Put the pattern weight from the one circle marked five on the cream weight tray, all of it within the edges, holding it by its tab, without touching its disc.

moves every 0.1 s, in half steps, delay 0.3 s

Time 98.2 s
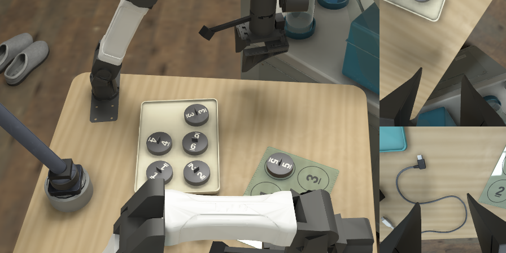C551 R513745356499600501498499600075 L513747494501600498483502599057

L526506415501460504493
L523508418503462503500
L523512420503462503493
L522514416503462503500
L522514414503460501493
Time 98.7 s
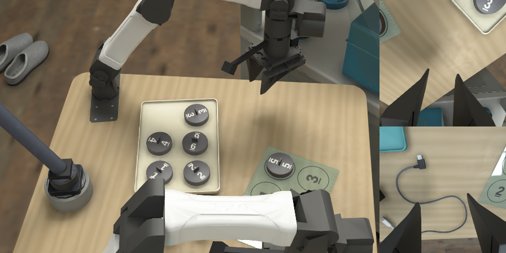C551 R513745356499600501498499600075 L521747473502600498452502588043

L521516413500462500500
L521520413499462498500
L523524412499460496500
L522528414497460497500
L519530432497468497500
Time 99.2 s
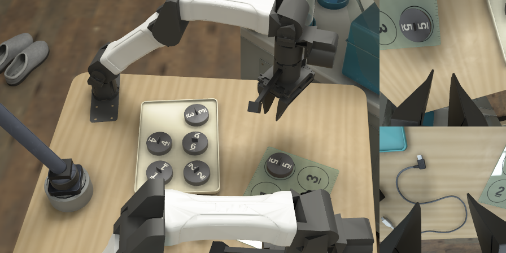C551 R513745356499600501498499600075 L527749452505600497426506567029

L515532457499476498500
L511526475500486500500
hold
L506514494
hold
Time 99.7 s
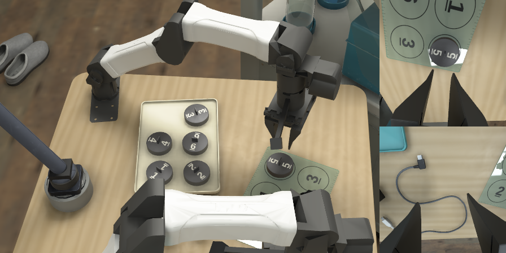C551 R513745356499600501498499600075 L530754438508600496412509547029

L504510494502500499497
L502514493500500500500
L498522488496504501500
L494530487497506503500
L492528488498506505497
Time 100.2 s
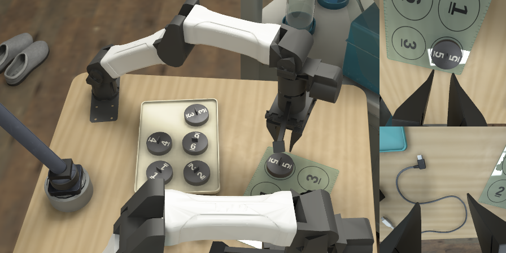C551 R513745356499600501498499600075 L531755437508600496412509547026

L496522489
L498526488497504503500
L494534489498504505500
L492536490498504505500
L491534492498504505500
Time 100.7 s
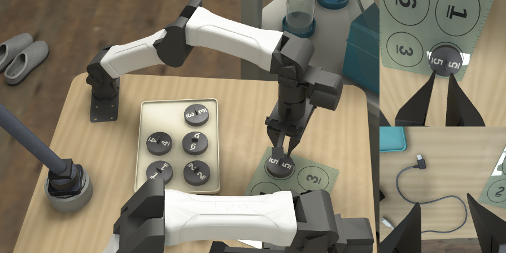C551 R513745356499600501498499600075 L530760436506600494413508549023

L494524494499504504497
L496514493
L498510494498502501497
hold
hold
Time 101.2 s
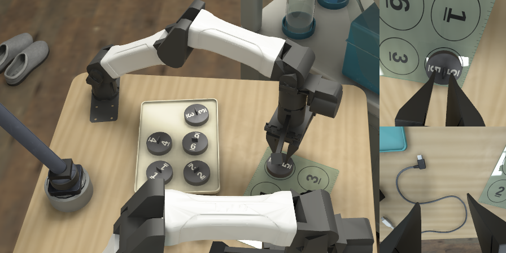C551 R513745356499600501498499600075 L529764435503600493413506550020

hold
L498504494498502501480
hold
hold
hold
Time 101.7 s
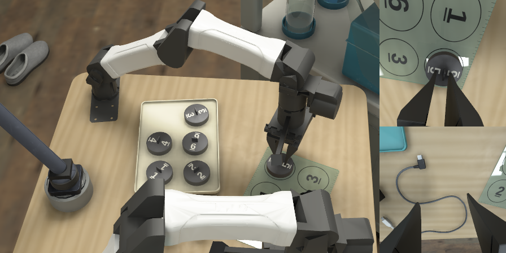C551 R513745356499600501498499600075 L529764435503600493413506550002

L498486494
L490466497
L472442510
L451422523
L423408541496502493500
L412410551492502488500
L404428558
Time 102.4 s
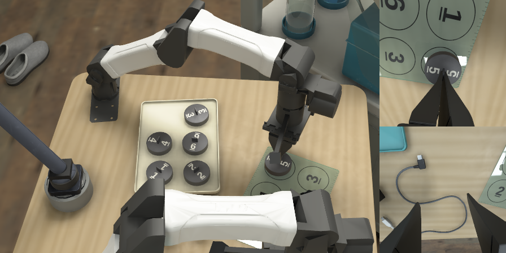C551 R513745356499600501498499600075 L527763437501600495413503550003

L401450563
L402470565
L404482566494500494500
L405486562
L406486558
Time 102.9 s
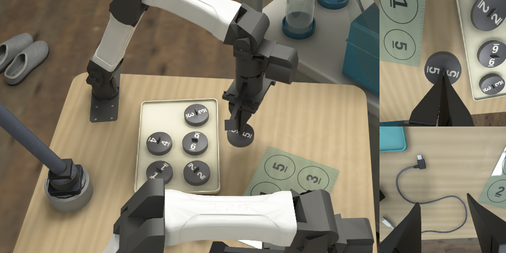C551 R513745356499600501498499600075 L502750452502600494414505550003

L405490556
L408498552
L418508545
L433516533491500492500
L460518518
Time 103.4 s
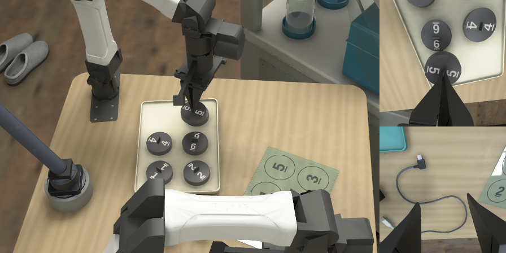C551 R513745356499600501498499600075 L480750468502600495413504550003

L482516504
L498508494
hold
hold
hold
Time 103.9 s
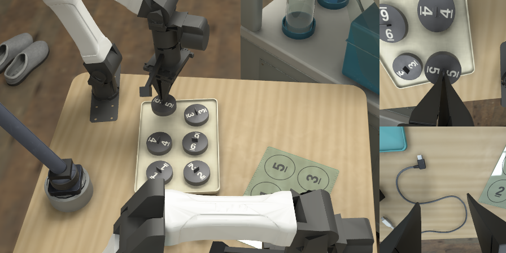C551 R513745356499600501498499600075 L464755477503600494413506550003

L507506489497500497500
L510522486501500497500
L506530487
L502532487502500499500
L500530487
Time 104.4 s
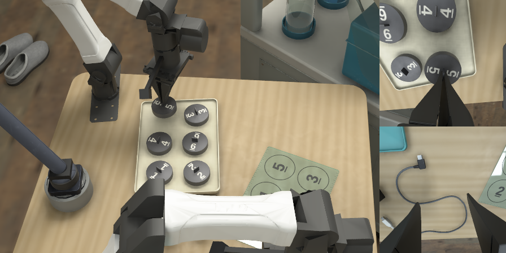C551 R513745356499600501498499600075 L465757476504600495413506549003

L500528487500500500500
L501516489
L502506493
hold
hold
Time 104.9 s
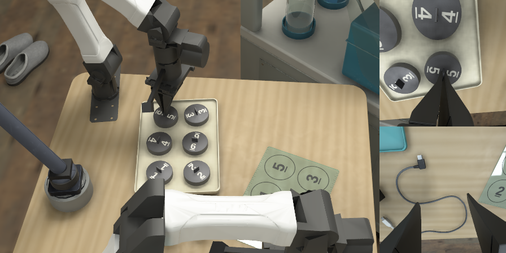C551 R513745356499600501498499600075 L464764475503600497413504549003

L504504494499500498524
hold
L502504495
hold
L503496497500500500509
L502482499
L504454499499498498523
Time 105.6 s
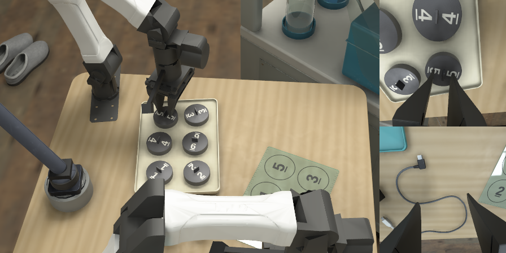C551 R513745356499600501498499600075 L464764474504600497413505550027

L507420496
L509398495499500496518
L504398501
L499416503
L494440502
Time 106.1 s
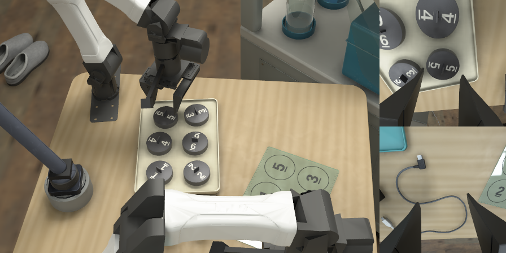C551 R513745356499600501498499600075 L465754474503600497413504549069

L494462502
hold
hold
hold
hold
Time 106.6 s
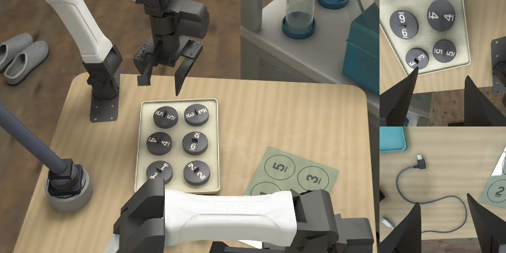C551 R513745356499600501498499600075 L465740475503600498413504549075

hold
hold
hold
hold
hold
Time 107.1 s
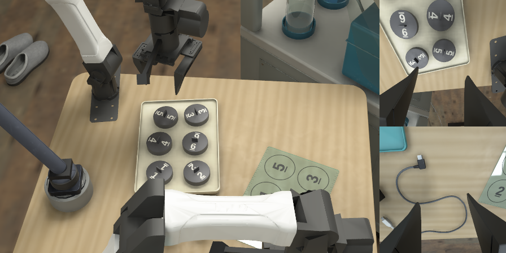C551 R513745356499600501498499600075 L465740474503600497413504549075

hold
hold
hold
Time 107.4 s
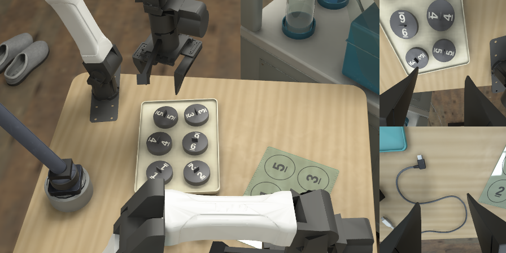C551 R513745356499600501498499600075 L465740474503600497413504549075

hold
hold
hold
hold
hold
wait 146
done
